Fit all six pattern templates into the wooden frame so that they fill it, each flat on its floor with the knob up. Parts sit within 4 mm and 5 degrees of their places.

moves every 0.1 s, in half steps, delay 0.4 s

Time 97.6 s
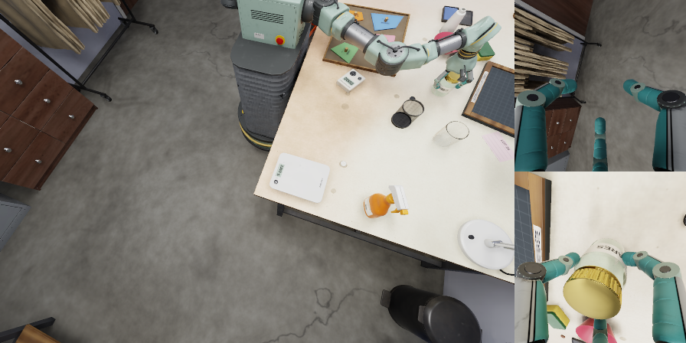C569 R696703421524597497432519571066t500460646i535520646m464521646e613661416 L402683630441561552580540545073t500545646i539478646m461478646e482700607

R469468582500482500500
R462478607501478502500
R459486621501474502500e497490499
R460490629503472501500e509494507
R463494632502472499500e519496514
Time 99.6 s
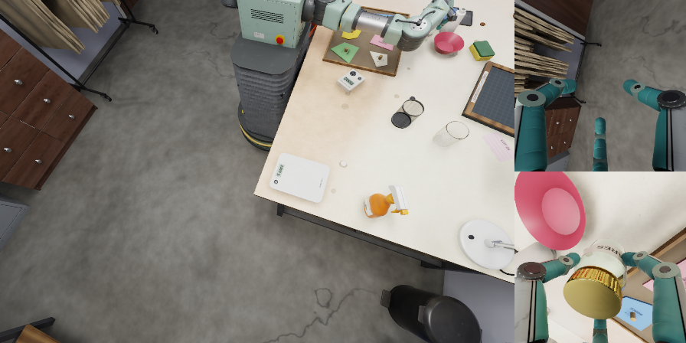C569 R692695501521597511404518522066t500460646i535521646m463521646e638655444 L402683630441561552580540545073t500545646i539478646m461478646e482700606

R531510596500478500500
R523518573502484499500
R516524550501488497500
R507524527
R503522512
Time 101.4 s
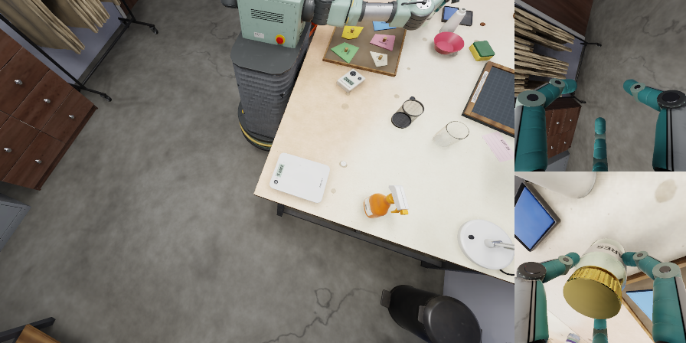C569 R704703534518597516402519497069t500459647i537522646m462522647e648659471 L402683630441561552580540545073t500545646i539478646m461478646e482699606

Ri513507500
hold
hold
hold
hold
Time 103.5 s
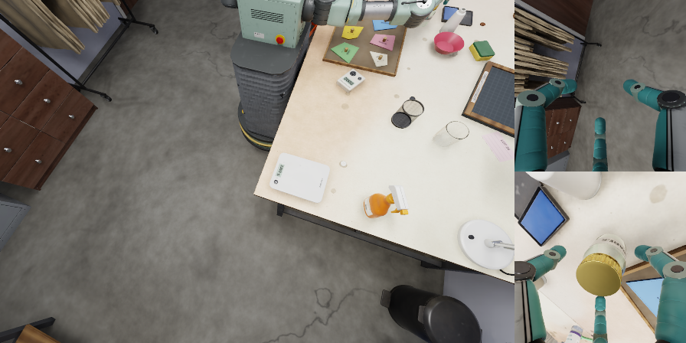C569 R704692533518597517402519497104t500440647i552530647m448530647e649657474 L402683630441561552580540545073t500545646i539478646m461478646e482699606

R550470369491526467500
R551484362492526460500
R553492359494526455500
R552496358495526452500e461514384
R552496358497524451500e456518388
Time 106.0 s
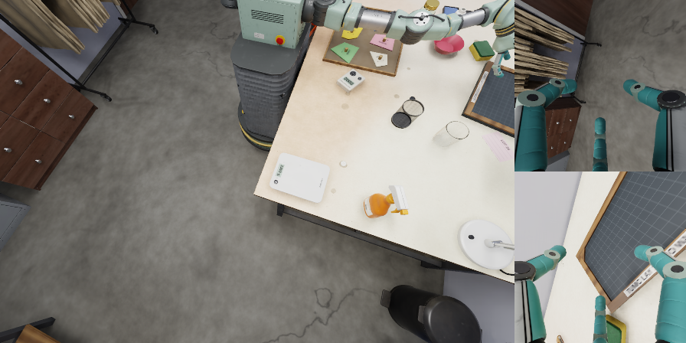C569 R750689424564564457447576537104t500440647i552530647m448530646e642658452 L402683630441561552580540544073t500545646i539478646m461478646e481700607

R496502500
R496498500500500500500
hold
hold
hold
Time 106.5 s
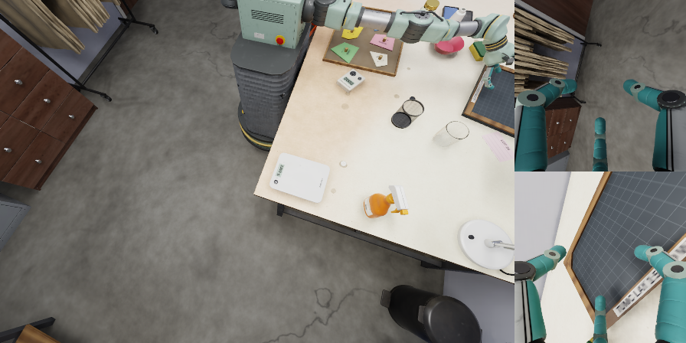C569 R750699422563564456448577537104t500440647i552530647m448530646e643660453 L402683630441561552580540545073t500545646i539478646m461478646e481700607

R496506500
R496516500
R497526499
R497530499
R498526501
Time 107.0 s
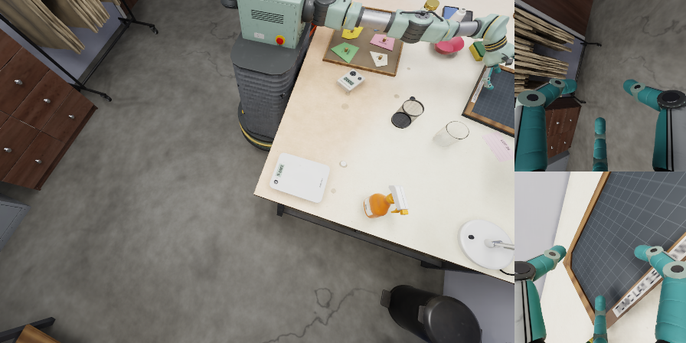C569 R750699422563564456448577537104t500440647i552530647m448530646e643660453 L402683630441561552580540545073t500545646i539478646m461478646e481700607

R496520500
R494514500
R491510499
R489508500 L499498498
R486506502501500502500
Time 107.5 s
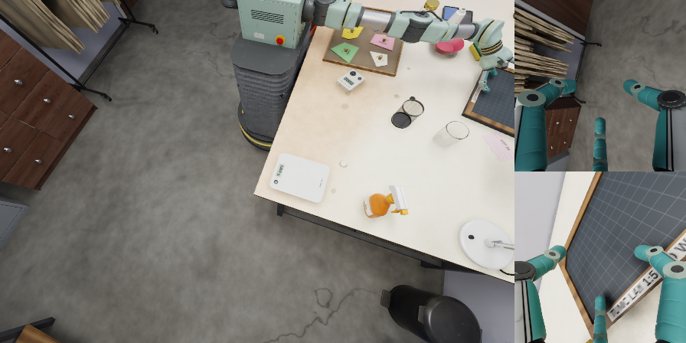C569 R751705422563564456448577537104t500440647i552530647m448530646e643661454 L402683630441561552580540545073t500545646i539478646m461478646e481700607

R482504503501498502500i501506500
R476502505501496502500i502507500m500506500
R471500508501494502500i504509500e475498450 Le501502497
R467500509502494504500i505510500m500508500e474498448
R463500511502494504500i506511499m500510500e472500449
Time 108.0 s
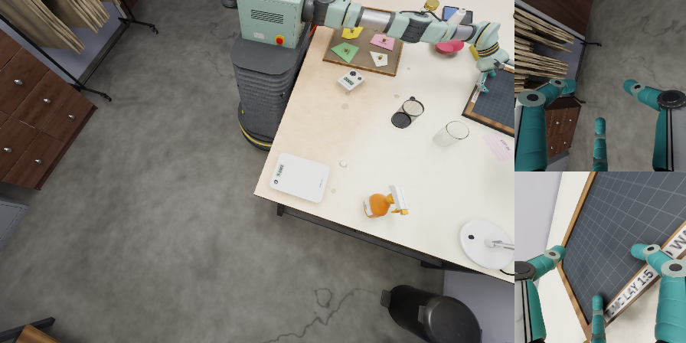C569 R749706422563564456448577537101t500440647i551524647m446524646e642661451 L402683630441561552580540545073t500545646i539478646m461478646e482700607

R460502512502492504500i506513499m500512500
R457502516502492504500i506518499m500516500
R451498518503490503500i507521499m499520500
R448498521503488503500i508524498m497523498
R445498525505488502500i510526498m496525498
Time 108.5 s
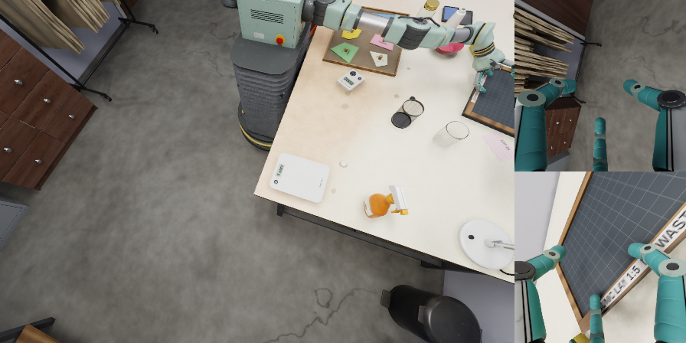C569 R745707423564564457447577536097t500440647i550520647m447519647e637660442 L402683630441561552580540545073t500545646i539478646m461478646e482700606

R451502522503488503500i510526497m494524497
R453504522503490503500i511526496m493524496
R456504520503490503500i511527495m492525496
R460504519i513526495m492526495
R467506516i513527494m491527495
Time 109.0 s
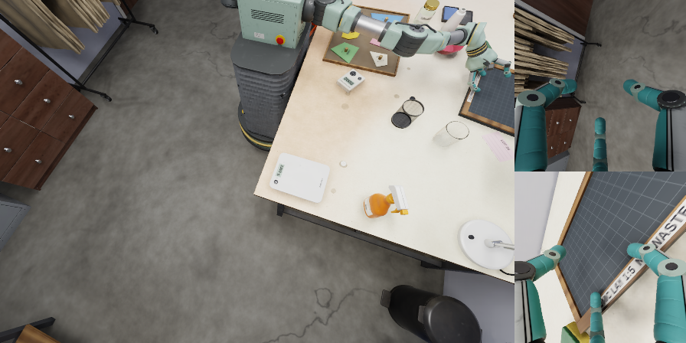C569 R738706425566564460445577533096t500440647i550521647m450521648e630658432 L402683630441561552580540545073t500545646i539478646m461478646e481700606

R473506513504494505500i514527494m491528495
R479508511i513528493m490529494
Ri513528493m490530494
Ri514529493m490531494
Ri514530493m489532493
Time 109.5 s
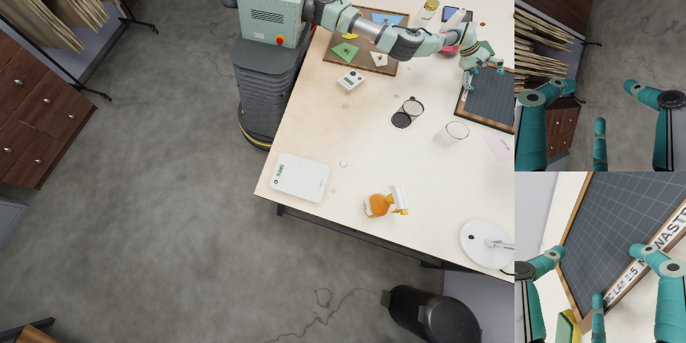C569 R732705427568563463444577530099t500440647i551525647m450525647e626657427 L402683630441561552580540545073t500545646i539478646m461478646e482700606

Ri514531493m489532493
Ri515532492m489533492
Ri515533492m488534492
Rm488535491
Ri516534491m488535491
Ri517534491m487535491
R485512511508498514500i517535490m487536490
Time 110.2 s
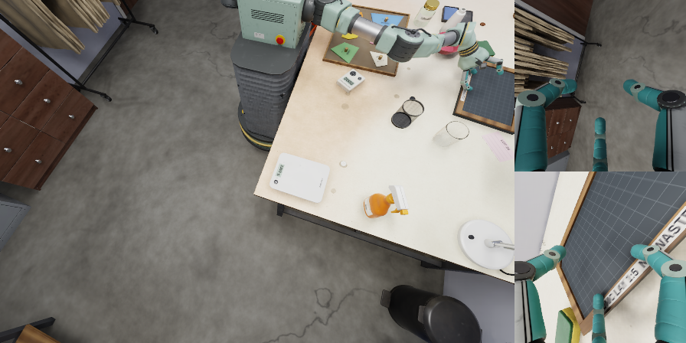C569 R732705427568563463445578530100t500440647i550526647m449526647e626657427 L402683630441561552580540545073t500545646i539478646m461478646e482700606

R487512510511498521500
R487514510513496527500i518536490m486537490
R484514513514496529500i519536489m486537489
R478514515514494529500i519537489
R473514518512494525500i519537488m486537488
R463514520510492520500i520537488m485537488e494504492
R453514522508490514500m485538488e479502476
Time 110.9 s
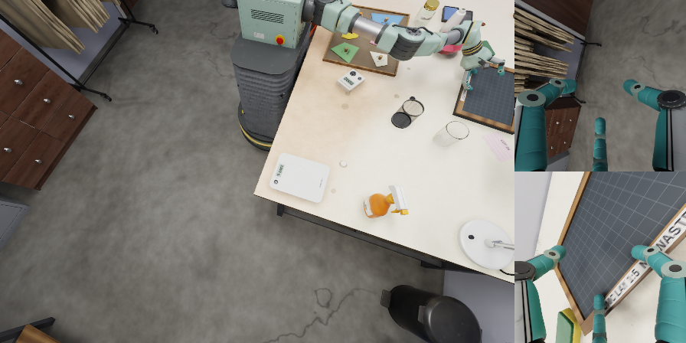C569 R733705426563570466439572533101t500440647i550527647m449528647e628657429 L402683630441561552580540545073t500545646i539478646m461478646e482700606

R445514523505488511500i520537487e471504466
R437514526504488509500i520537487m484537488
R431514526503486507500
R424516527503486507500i521536487
R421516528503486507500i521536486m483536487
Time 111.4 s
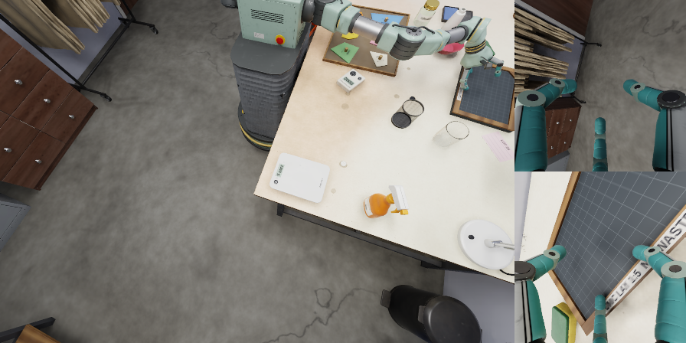C569 R728706428558576471432564534102t500440647i551529647m449530647e626656427 L402683630441561552580540544073t500545646i539478646m461478646e482700606

R418516527503488507500
R418516527503490507500m482535487
R417516525i521535486e455498464
R417516525
R416516526i522534486m482533488
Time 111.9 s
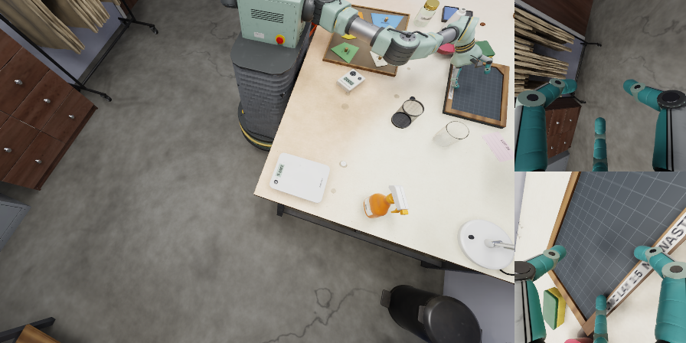C569 R718705432559577476429564529104t500440647i551531647m450532647e618655420 L402683630441561552580540545073t500545646i539478646m461478646e482700606

R417518525m481532488
R419518525m481531488
R425518522
R429518523i523533486m481530489e474490485
R437518520m481529489e477496486
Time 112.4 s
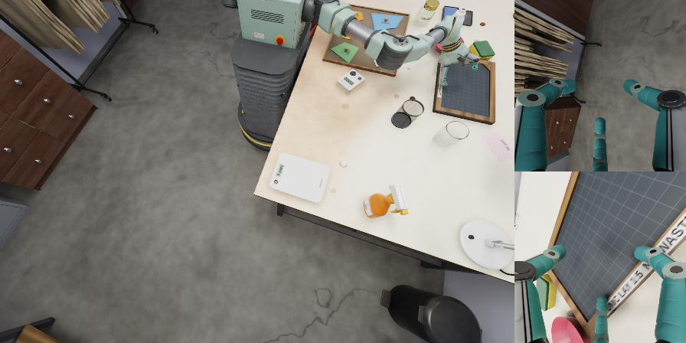C569 R706705435560577478428564528104t500440647i551531647m449533646e610653414 L402683630441561552580540545073t500545646i539478646m461478646e481700606

R445518518
R454516515i524533486m480528489
R460518512m480528490
Ri525533486m480527490
hold
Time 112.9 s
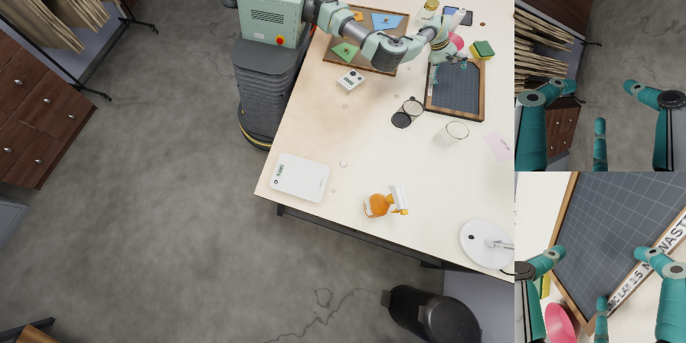C569 R697705438560577478428564527104t500440647i551531647m449533646e605652410 L402683630441561552580540545073t500545646i539478646m461478646e482700606

Ri526534486
R474516511m481527490
Ri527535485
Ri528535485m481527491
Rt500504500i510517496m494512498
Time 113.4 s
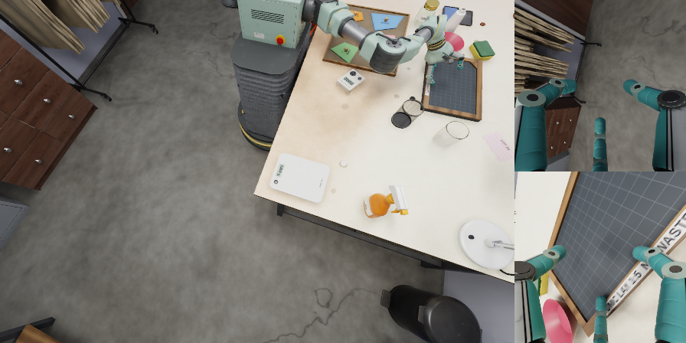C569 R696705438560577478428564527103t500440647i550529647m448532646e603651410 L402683630441561552580540545073t500545646i539478646m461478646e482700606

R482514508t500512500i494499500m508497501
R487512505t500512500i491497500m510495500
R500502500i488499500m512498500
R511494495t500504500i487500500m513499500
R517486493t500505500i487499500m513498500
R518476492t500511500i488496500m511496500
R513460495t500512500i489494500m511494500e509490507
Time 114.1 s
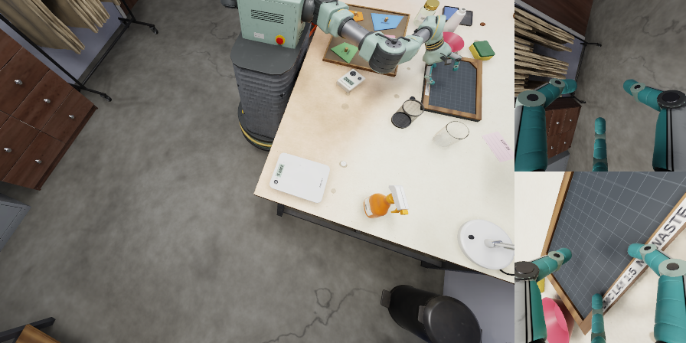C569 R694707439559578479427562528084t500451647i546519647m453521647e603651410 L402683630441561552580540544073t500545646i539478646m461478646e481700606

R505450502499500498500t500512500i489494500m511494500
R493448525502496495500t500512500i489494500m511494500
R480452551506490489500t500512500i495497500m510494500
R466452581511484485500t500508500i495497500m505497500
R457450602515480483500t500506500m504498500e485500491
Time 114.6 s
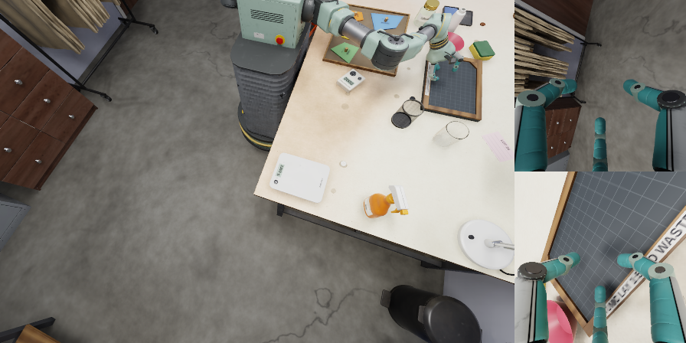C569 R697704438557579478426561528052t500464647i528516647m471517647e605649411 L402683630441561552580540545073t500545646i539478646m461478646e482700606

R450448616518476482500t500503499i495497498m504498498e488506492
R448446621520476481500t500507497i490494496m510494496e493512494
R451448617521476483500t500501500i499500500m500499500e499508498
R454450610520476485500i503502501m497501501e505508502
R461458594519480488500e508508503
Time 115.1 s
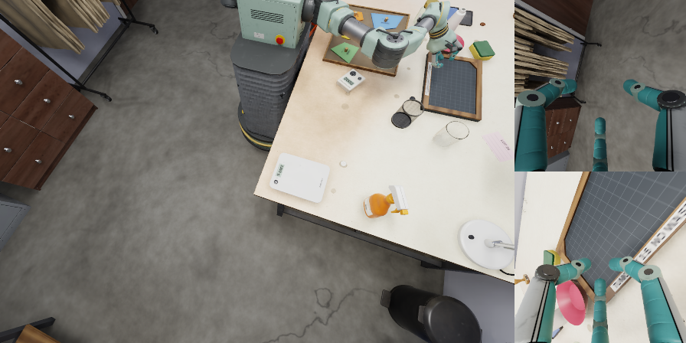C569 R693694451564575487429565525027t500478647i519511647m481511647e603648410 L402683630441561552580540545073t500545646i539478646m461478646e482700606

R468466576516482491500e508508503
R477476549e508510503
R486486525e505506502
R493492509
hold
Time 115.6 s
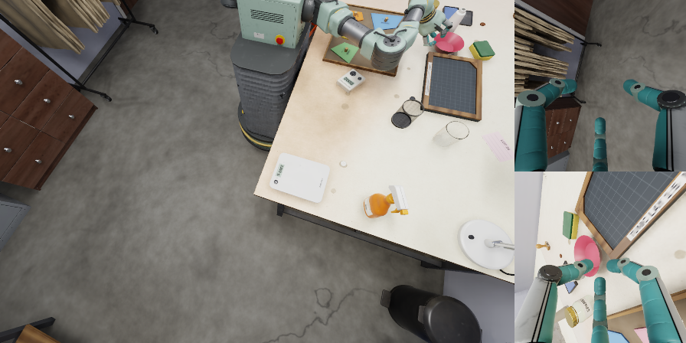C569 R685685473573568507432570524024t500480646i517510646m482510646e604649410 L402683630441561552580540545073t500545646i539478646m461478646e482700606

hold
hold
B499500500
B491501500
B476502499
R495496493502500499500 B460504499
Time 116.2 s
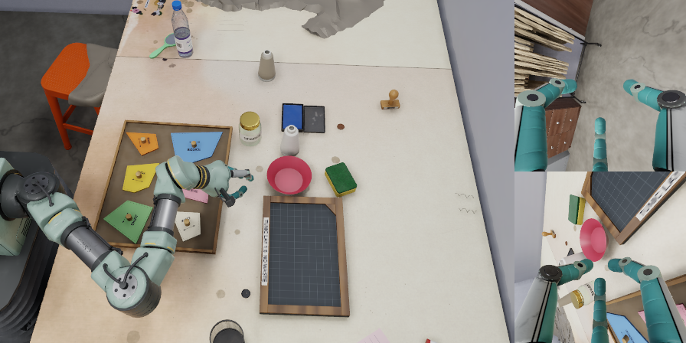C558 R493774412567567532428570503025t500480647i518511646m482510646e436741325 L180774478428561533564540566073t500545646i539478646m461478646e263791478

B450505498
B448505498
B454504498
B466503499
B483502500
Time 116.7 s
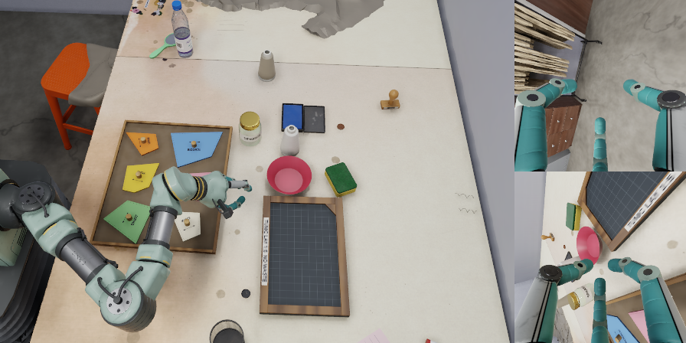C558 R490774397567567532428570504025t500480647i518511646m482510646e433741310 L178774464428561533564540566073t500545646i539478646m461478646e260790465

hold
hold
hold
hold
R497494490
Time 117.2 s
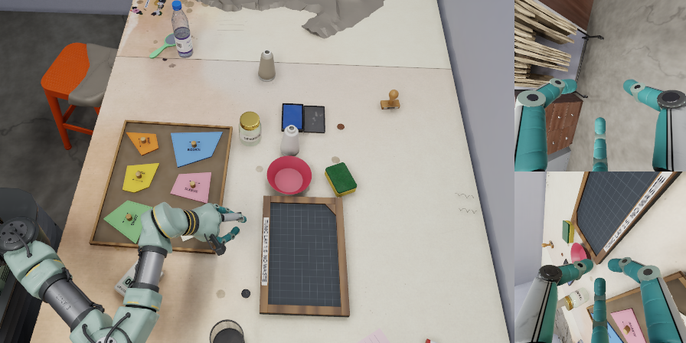C558 R488774382567567532428570504025t500480647i518511646m482510646e431741296 L176774450429561534565539565073t500545646i539478646m461478646e259791450

hold
hold
hold
hold
R500494500
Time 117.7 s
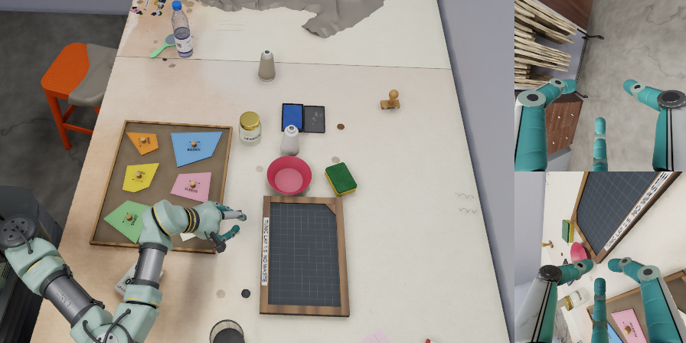C558 R488774382567567532428570504025t500480647i518511646m482510646e431741296 L176774451428561534565540565073t500545646i539478646m461478646e259791450

R501490506504500498500
R503484514506498495500e505488508
R505478526510498495500e507482509
R506470536511496493500e510472515
R505464548515494492500e512468519
R506456558517492490500e515462525
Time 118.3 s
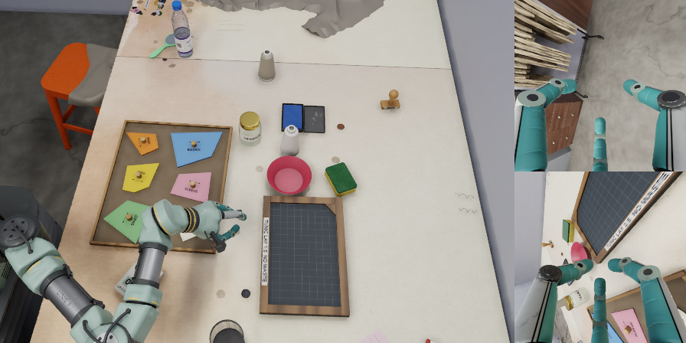C558 R488774383567567532429570504025t500480647i518511646m482510646e431741296 L176774451428561534565540565073t500545646i539478646m461478646e259791450

R503452570521488490500e517460530
R500448582523486490500e520456536
R494446595527482489500e522458542
R485446608529478491500e525456550
R474448619529472493500e526454556
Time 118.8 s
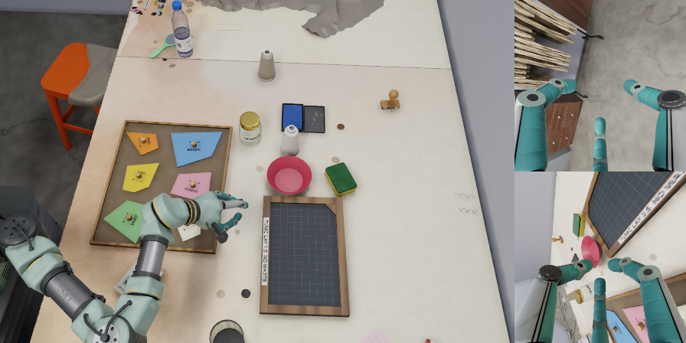C558 R489768392569560540432573508025t500480647i518511646m482510646e433734300 L176774451428561534565540565073t500545646i539478646m461478646e259791450

R463452630530466495500e528456561
R448458638530460499500e529458569
R432468644530454503500e530460575
R414478645529450509500e530464579
R398492645525444513500e531470585
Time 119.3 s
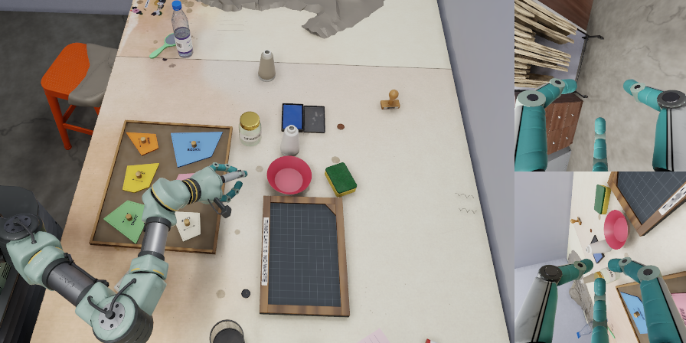C558 R488758412566548558435575512025t500480647i518511646m482510646e438725309 L176774451428561534565540565073t500545646i539478646m461478646e259791450

R379506639522440520500e531478589
R360512629519434526500e529486590
R339500613517430528500e525486584
R316474589517426530500e515482571
R299452561513424529500
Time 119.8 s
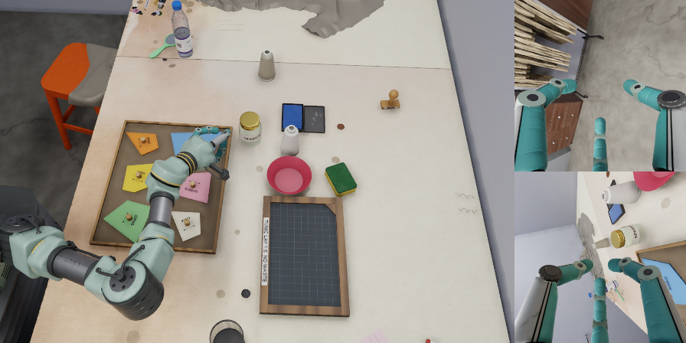C558 R474753441542537583430571505025t500480647i518511646m482510646e443718324 L176774451428561534565540565073t500545646i539478646m461478646e259791450

R288448532505422526500
R283458506494420523500e499472546
R289476481482422520500e497472547
R299500458467424515500e497476549
R315522438455428509500e495474551
